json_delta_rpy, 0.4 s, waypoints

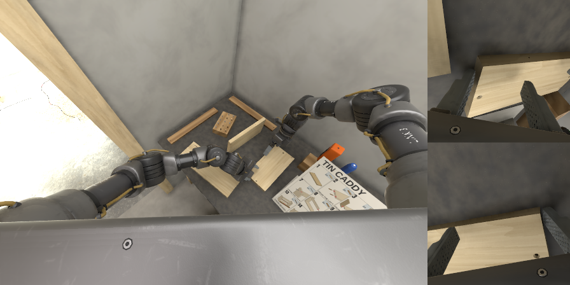R 521 -330 31, -16 23 -96, 56 -78 -28, 107. L 390 -199 33, 10 -59 -80, 63 -59 51, 59. Base. Camera 119 -2 764, 53 -2 -85, -3 -100 0

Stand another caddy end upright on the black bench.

{"right": {"position": {"x": -2.7, "y": 4.0, "z": 13.9}, "rotation": {"roll": 0.2, "pitch": 0.6, "yaw": 0.0}, "grip": 0.96}, "left": {"position": {"x": 2.8, "y": -3.0, "z": 15.3}, "rotation": {"roll": -0.7, "pitch": -0.5, "yaw": -0.3}, "grip": 0.53}, "base": {"forward": 0.0, "left": 0.0, "turn_left": 0.1}}
